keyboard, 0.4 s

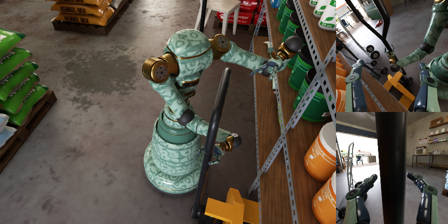R 143 781 486, -78 -20 -59, -59 -3 81, 47, tips 0 -29 97, 0 29 97. L 353 567 709, -72 45 -53, -35 43 84, 83, tips 0 50 96, 0 -49 97. Camera 1645, 0 73 68, 100 0 0

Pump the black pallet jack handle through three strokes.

R> a8 f4 s5 q1 l3 x14 thumb 0 2 0 index 0 -12 0
